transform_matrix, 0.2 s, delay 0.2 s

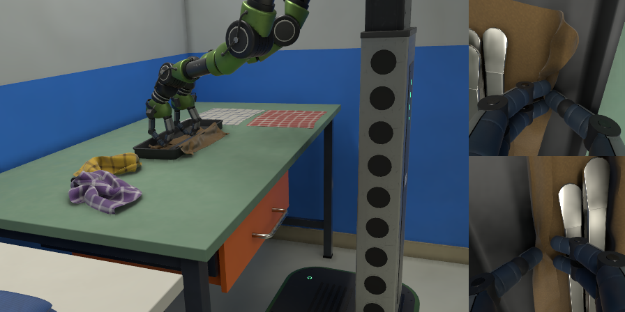R 585 -64 823, -16 0 -99, -99 -2 16, 9, tips 0 -13 145, 12 13 146, -12 13 146. L 601 89 822, -3 -1 -100, 99 10 -3, 0, tips 0 7 146, 12 -5 147, -12 -4 147. Base. Camera -269 1350 1204, 41 -87 -28, -91 -42 -5
right matrix: 0.018 -0.988 -0.156 0.585 -1.000 -0.017 -0.005 -0.064 0.002 0.156 -0.988 0.823; gripper: 0.009; thumb: 0.000 -0.013 0.145; index: 0.012 0.013 0.146; middle: -0.012 0.013 0.146
left matrix: -0.098 0.995 -0.031 0.601 0.995 0.097 -0.008 0.089 -0.005 -0.032 -0.999 0.822; gripper: 0.000; thumb: 0.000 0.007 0.146; index: 0.012 -0.005 0.147; middle: -0.012 -0.004 0.147
base: 0.000 0.000 0.000

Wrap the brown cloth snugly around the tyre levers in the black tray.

right matrix: 0.018 -0.993 -0.120 0.592 -1.000 -0.018 0.002 -0.064 -0.005 0.120 -0.993 0.819; gripper: 0.031; thumb: 0.000 -0.029 0.147; index: 0.012 0.020 0.147; middle: -0.012 0.019 0.147
left matrix: -0.099 0.995 -0.031 0.601 0.995 0.098 -0.008 0.089 -0.005 -0.032 -0.999 0.821; thumb: 0.000 -0.012 0.137; index: 0.012 0.009 0.141; middle: -0.012 0.010 0.141
